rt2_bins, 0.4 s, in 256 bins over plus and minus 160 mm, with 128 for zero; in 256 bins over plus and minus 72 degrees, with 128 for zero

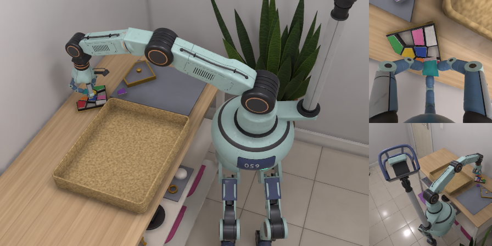R -254 -681 79, -8 -8 -99, 87 -49 -3, 28, tips 0 -24 133, 20 12 133, -18 9 131. Base. Camera 1107 -228 1241, -71 -3 -71, 0 100 -4

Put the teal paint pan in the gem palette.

0 129 125 119 128 128 130 231 128 128 128 129 127 128 127 129 129 128 128 128
